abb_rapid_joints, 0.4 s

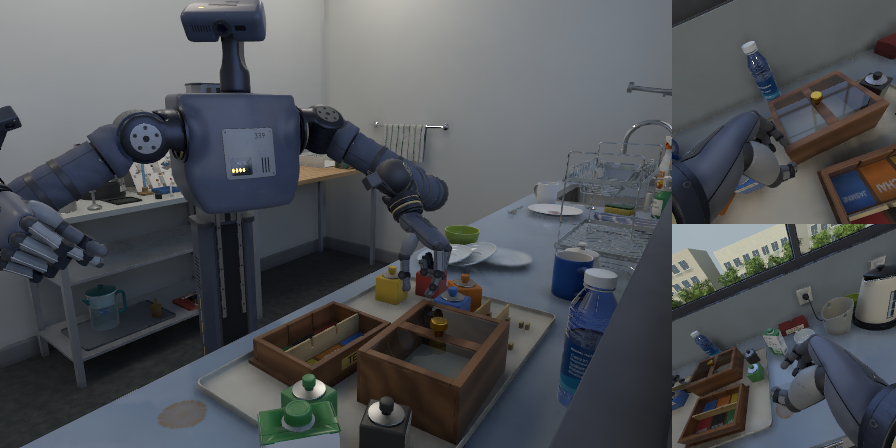R joints -3 61 25 107 98 -61 35, 500 -372 247, 17 80 -57, 98 -20 1, 18, tips 15 24 124, 15 70 125, 6 44 75, -10 40 66, -21 39 60. L joints 52 39 -56 114 31 -84 84, 566 125 112, 11 -30 -95, -94 -33 -1, 17, tips 15 -25 124, 15 -69 126, 6 -44 74, -10 -40 66, -21 -39 60. Torso joints 664. Base. Camera 1123 -412 431, -81 53 -26, 54 84 0
T_ROB_R: MoveAbsJ [-2.6,61.4,24.6,107.2,97.8,-61.4,35.3], vmax, fine, tool0;
T_ROB_R: g_MoveTo 17.9;
T_ROB_R: Set_thumb [14.8,23.9,124.1];
T_ROB_R: Set_index [15.5,70.0,125.0];
T_ROB_R: Set_middle [6.4,43.6,74.5];
T_ROB_R: Set_ring [-10.0,40.0,65.7];
T_ROB_R: Set_little [-21.5,39.0,60.0];
T_ROB_L: MoveAbsJ [51.5,39.0,-56.2,113.9,30.9,-83.8,84.3], vmax, fine, tool0;
T_ROB_L: g_MoveTo 16.8;
T_ROB_L: Set_thumb [15.0,-24.5,124.3];
T_ROB_L: Set_index [15.2,-68.9,125.8];
T_ROB_L: Set_middle [6.4,-43.7,74.2];
T_ROB_L: Set_ring [-10.0,-40.1,66.2];
T_ROB_L: Set_little [-21.0,-39.3,59.6];
Set_torso [663.6];
Set_base [0.0,0.0,0.0];

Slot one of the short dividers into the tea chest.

T_ROB_R: MoveAbsJ [-2.7,61.4,24.5,107.2,97.7,-61.3,35.2], vmax, fine, tool0;
T_ROB_R: g_MoveTo 18.1;
T_ROB_R: Set_thumb [14.5,23.6,124.2];
T_ROB_R: Set_index [14.9,69.9,124.8];
T_ROB_R: Set_middle [6.4,43.5,74.6];
T_ROB_R: Set_ring [-10.0,40.0,65.6];
T_ROB_R: Set_little [-21.1,38.3,59.5];
T_ROB_L: MoveAbsJ [52.6,48.9,-52.5,104.4,40.2,-75.4,68.1], vmax, fine, tool0;
T_ROB_L: g_MoveTo 16.6;
T_ROB_L: Set_thumb [15.1,-24.6,124.3];
T_ROB_L: Set_index [15.2,-68.7,125.8];
T_ROB_L: Set_middle [6.4,-43.8,74.3];
T_ROB_L: Set_little [-20.6,-39.5,59.7];
Set_torso [664.6];
